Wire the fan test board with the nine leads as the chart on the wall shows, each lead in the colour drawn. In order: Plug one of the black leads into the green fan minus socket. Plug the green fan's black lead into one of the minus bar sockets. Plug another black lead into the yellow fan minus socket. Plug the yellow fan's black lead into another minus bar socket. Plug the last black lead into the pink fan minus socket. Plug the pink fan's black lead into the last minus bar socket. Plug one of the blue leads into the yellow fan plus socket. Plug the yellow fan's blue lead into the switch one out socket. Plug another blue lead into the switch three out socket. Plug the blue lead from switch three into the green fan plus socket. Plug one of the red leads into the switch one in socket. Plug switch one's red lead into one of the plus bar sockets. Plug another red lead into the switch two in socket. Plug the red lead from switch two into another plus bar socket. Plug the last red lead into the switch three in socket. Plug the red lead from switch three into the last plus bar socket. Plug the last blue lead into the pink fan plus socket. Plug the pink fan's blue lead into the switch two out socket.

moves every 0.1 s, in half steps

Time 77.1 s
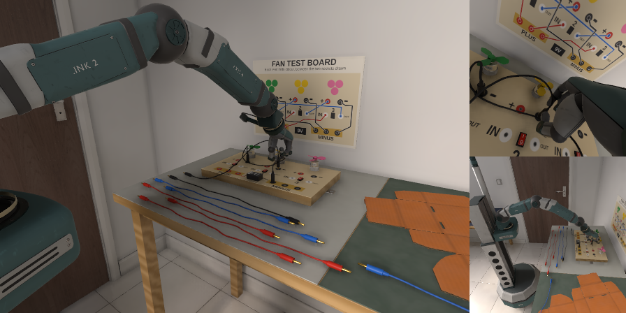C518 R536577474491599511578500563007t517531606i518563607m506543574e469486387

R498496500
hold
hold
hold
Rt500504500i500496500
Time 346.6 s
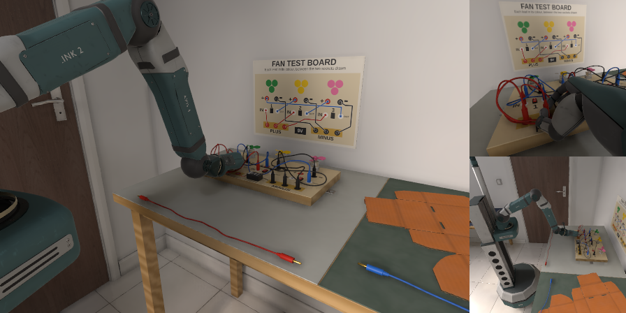C518 R494582474490562578593478530000t522536607i519555608m507544565e456478392

R500498496t495492501i499510500
R502496492t495491501i499510500m500500503
R503482480500502500500t498495499i500504500m499500504
R503466468500504500500t500499499i500501500
R498446456498504500500m500500503
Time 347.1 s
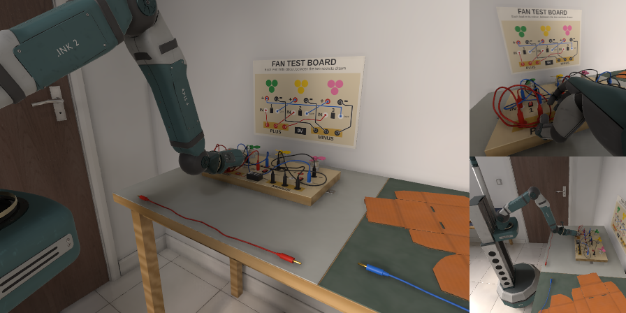C518 R495579470491562578593478528012t517528607i518566607m506543573e456474389

R490430452496502500500
R470416459492498500500t500501500i500499500
R449414466488492497500
R427432467482486497500
R412456462474480495500
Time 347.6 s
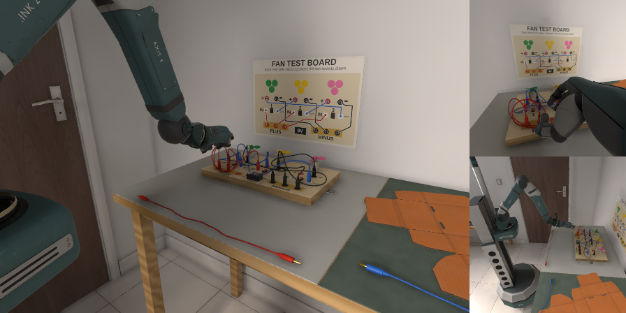C518 R485560458489569572592480534011t517529607i518565607m506543574e446453375

R406482460470476495500
R404500460470476495500
R406508462470474495500
R406508462470472495500
R408508462472470495500
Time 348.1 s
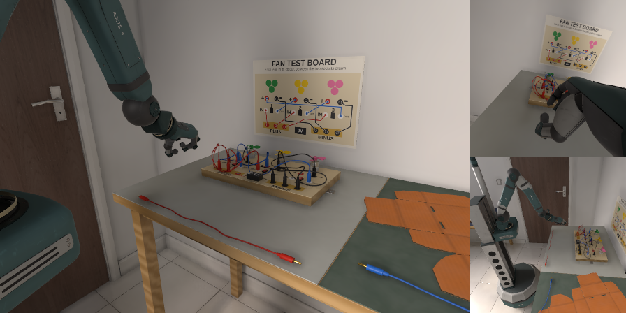C518 R459559445479587545579488560010t517529607i518565607m506543574e434442365

R409510464474470493500
R411516466474470493500
R415526466476470495500
R429548473480474495500
R445570480484480497500
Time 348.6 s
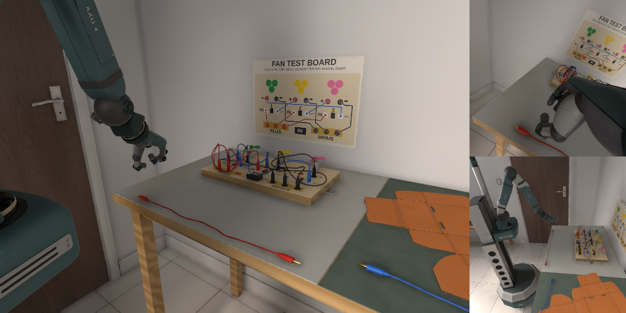C518 R440566436476594523563497578010t517529607i518565607m506543574e427439362

R466582489490488498500
R484580495496494500500
R494562500
R498540500
R500520500
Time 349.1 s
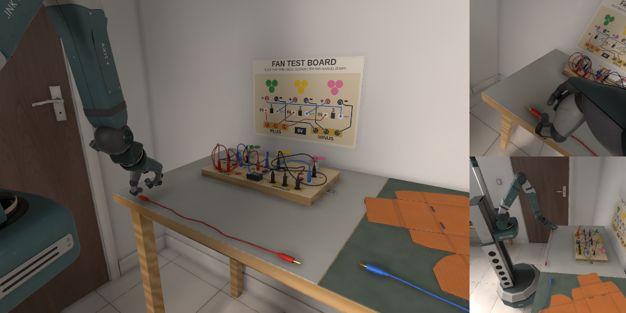C518 R436584434476595517558500582010t517529607i518565607m506543574e429449377

R500508500
hold
hold
R498508502500498500500t500501500
R494516506t500505498i500496498m500500499
R490522508500498500500t500502500i500498501m499500500
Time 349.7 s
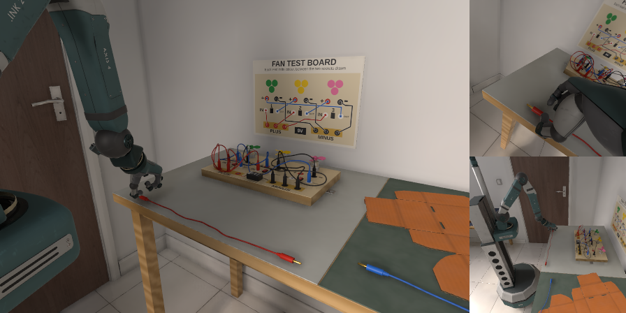C518 R435586435475595517557500582009t517530606i518564607m506543574e430451380

R490520508500498500500t501506498i501494498m500500499
R494520504500498500500t500499501i500501501m500500501
R498518502t501505498i501494498m500500499
R500516500t500498501i500502501m500500501
R500510500
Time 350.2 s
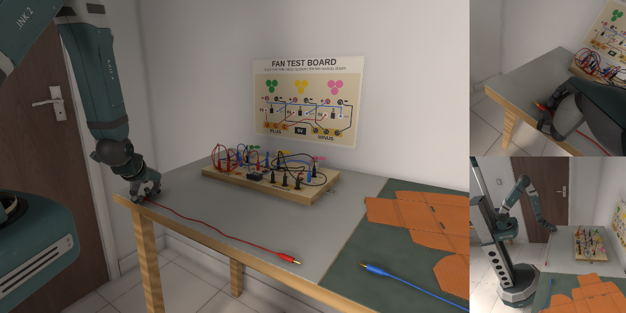C518 R434590436475595517556500583002t518534605i518560606m506543574e430455385

Ri499503501
R500502500
hold
hold
Rt500505500i501496500
hold
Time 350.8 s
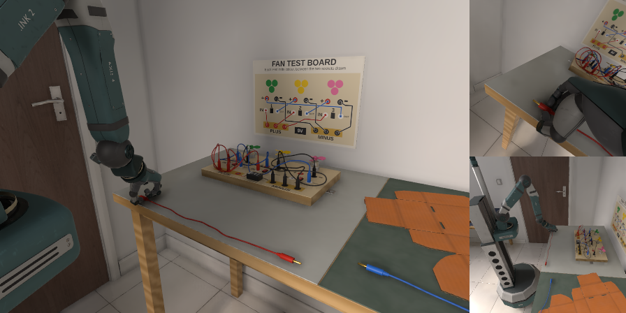C518 R434591436475595517556500583005t518532606i518562607m506543574e430456385

Ri501495500
Ri500495500
Rt500499499i500498499
Rt501504496i501494496m500500497
Rt501510493i502490493
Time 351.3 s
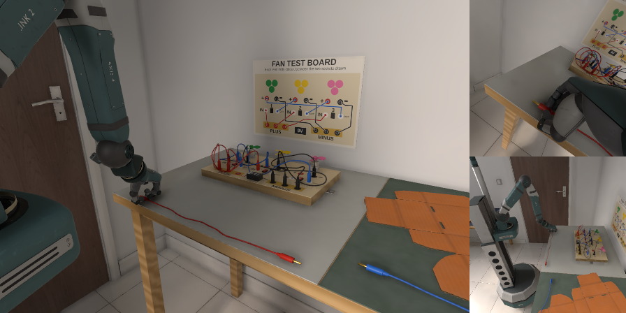C518 R434591436475595517556500583000t518535606i519557607m506543574e430456385

Rt501512493m500500497
Rt501512494i502489494m500500497
R500494500m500500497
R500486500i502488494m500500497
R500478498t501512494m500500497
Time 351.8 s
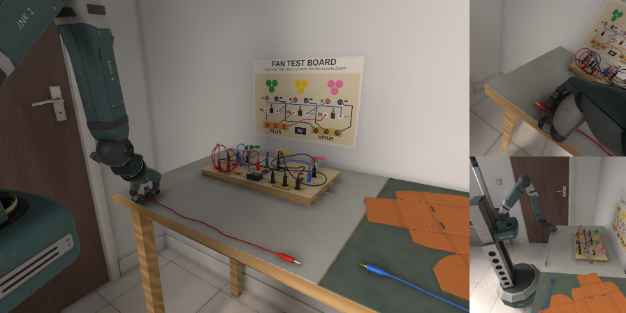C518 R434590436475595517556500583000t518537605i520557607m506543569e430455384

R500470498m500500497
R500462500
R500458500t503513493m500500497
R500472500
R500488500
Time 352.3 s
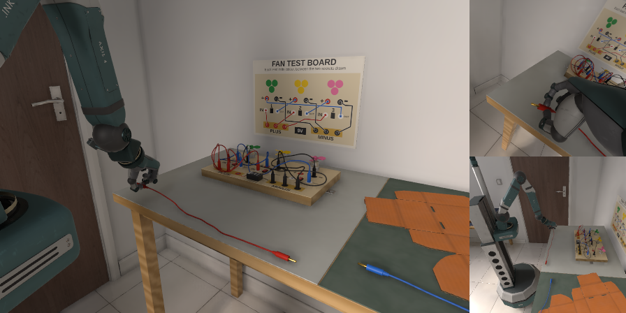C518 R434582436475595517556500583000t517537606i524555607m506544565e428448377

Rm500501498
hold
hold
hold
hold
R500488500500496496500t505513493m500501500
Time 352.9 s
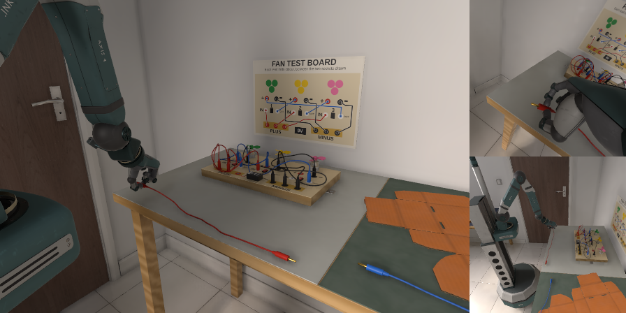C518 R434581436475595517556500583000t517537606i524555607m506544563e428448376

R500472500500490492500
R500450500503482484500i498488492
R500434500503476480500
R502426500503474476500
R508426504503474474500i502489494
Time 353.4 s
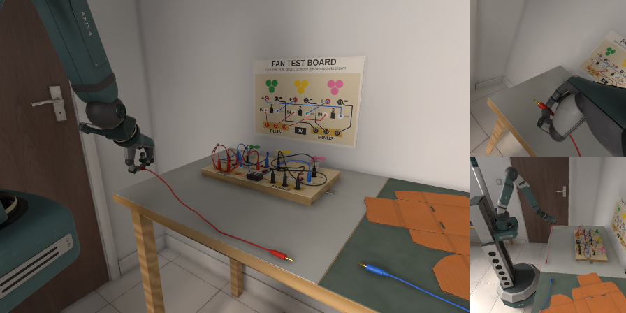C518 R435566436489598516539490592000t519537606i519556607m506545563e425440364

R528430507501478472500
R550440512501482472500
R573460517501488472500i501488492
R591480520499494472500
R603494521499498474500
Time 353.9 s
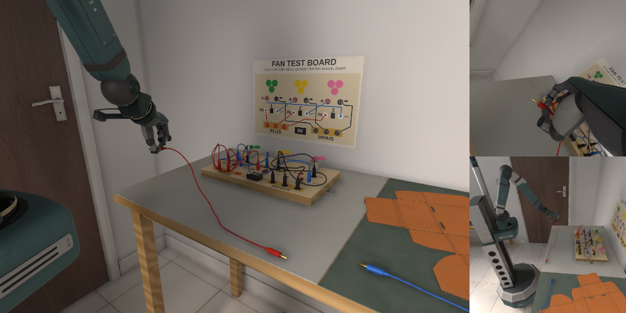C518 R452555440512598515524482595000t520537606i522556608m506545563e426436355

R605498521499498476500
R607500521497498476500i499487491
R607500521497498476500
R607500521497498476500
R607500519495496476500i501488492
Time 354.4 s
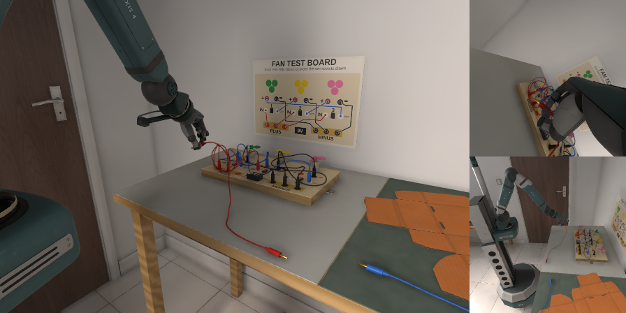C518 R480555446532594513518480596000t520537606i519556608m506545563e435440361

R607500519495496474500
R607500519495496474500
R605500521493496476500t502512493i499487491
R605500521493494476500
R605500521491494476500
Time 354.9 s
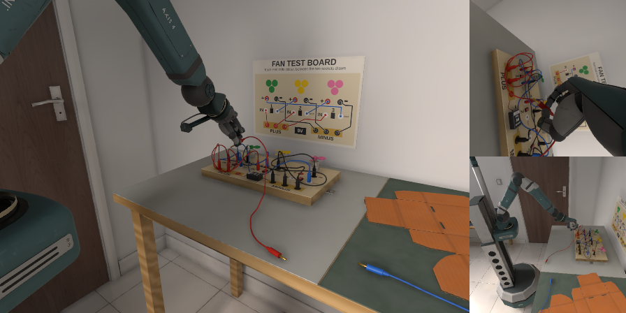C518 R506554451550586509510483598000t520537606i520556608m506545563e446447368

R605500521491494476500i501488492
R605500521491494474500
R603500521491494474500
R603500521489494475500
R603502521489494475500
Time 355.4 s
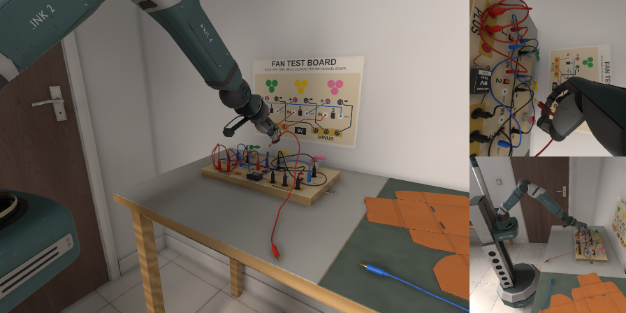C518 R534554456567574505502491600000t520537606i521556608m506545563e457458374

R599510522489492475500
R591522520489494477500
R567548515493496484500
R542574508497496488500
R516584505498498494500
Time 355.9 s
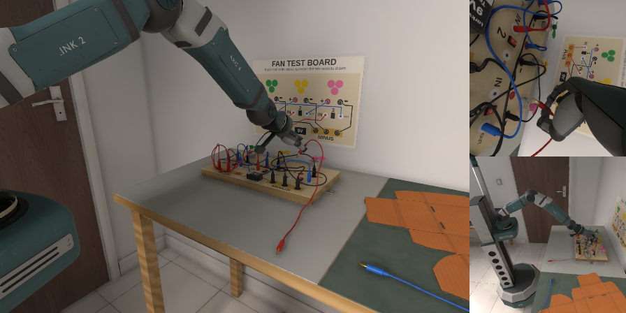C518 R554563460578562503496500600000t520537606i521556608m506545563e468474379

R502580500
R490556494
R485532487t499514493i501487492
R486514491
R492506496
